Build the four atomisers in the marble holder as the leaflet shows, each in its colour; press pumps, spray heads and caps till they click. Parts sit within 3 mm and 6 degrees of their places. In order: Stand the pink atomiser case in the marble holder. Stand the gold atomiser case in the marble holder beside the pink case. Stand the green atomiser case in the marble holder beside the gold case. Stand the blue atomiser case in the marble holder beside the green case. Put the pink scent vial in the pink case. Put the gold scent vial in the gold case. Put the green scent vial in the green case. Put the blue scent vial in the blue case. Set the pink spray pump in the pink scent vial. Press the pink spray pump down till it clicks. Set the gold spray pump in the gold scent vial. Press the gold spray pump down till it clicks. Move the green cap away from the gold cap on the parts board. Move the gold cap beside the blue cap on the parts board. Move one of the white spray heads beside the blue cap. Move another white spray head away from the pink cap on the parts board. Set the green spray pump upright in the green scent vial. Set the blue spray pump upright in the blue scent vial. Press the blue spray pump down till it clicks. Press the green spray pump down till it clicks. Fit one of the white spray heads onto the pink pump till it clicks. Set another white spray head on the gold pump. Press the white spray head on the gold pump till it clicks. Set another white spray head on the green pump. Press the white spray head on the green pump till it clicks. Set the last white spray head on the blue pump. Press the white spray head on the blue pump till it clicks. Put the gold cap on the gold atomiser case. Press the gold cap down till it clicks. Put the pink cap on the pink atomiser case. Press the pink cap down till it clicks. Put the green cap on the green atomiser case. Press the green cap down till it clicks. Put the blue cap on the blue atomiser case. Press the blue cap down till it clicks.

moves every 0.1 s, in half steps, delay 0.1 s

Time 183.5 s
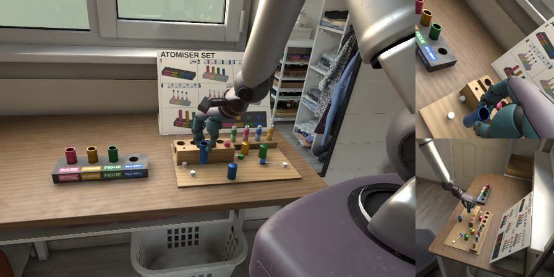C528 R502591415497600503440496580017t515530624i523563625m506561624r491540560l479539554e535462355

R384464506500514500500
R375478507500514500500r499501498l500501498
R373490506500514500500
R373498506500514500500
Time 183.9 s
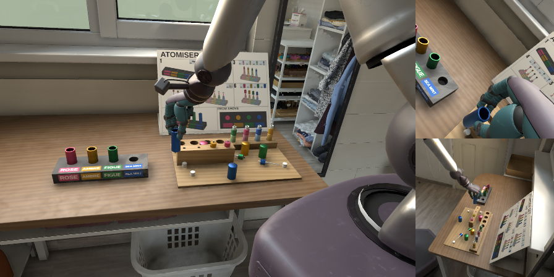C528 R480586416497600503447496585017t515530624i524563626m506562625r490540557l479540552e523464348

R378510506502514501500
R386524507502514501500r500501499l500501499
R411536505502510501500
R445542502502506501500r500502499
